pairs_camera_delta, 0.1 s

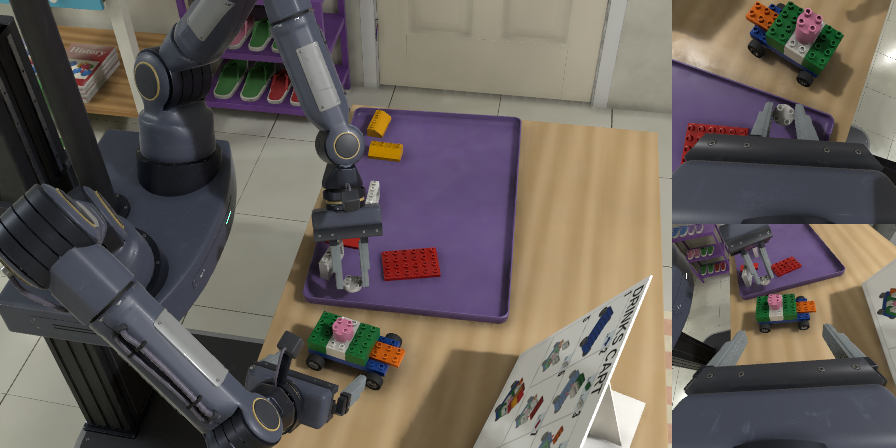R -23 205 1178, 37 -15 92, 91 24 -33, 110. L 27 92 1392, 9 98 17, -100 9 0, 31. Base. Camera 1093, -7 -71 -71

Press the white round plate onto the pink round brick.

R: position x=+0 y=+0 z=+0 | L: position x=-7 y=-8 z=-49 rotation rx=+0.3 ry=+2.9 rz=+2.9 grip=-31 | base forward=+0 left=+0 turn_left=+0.0
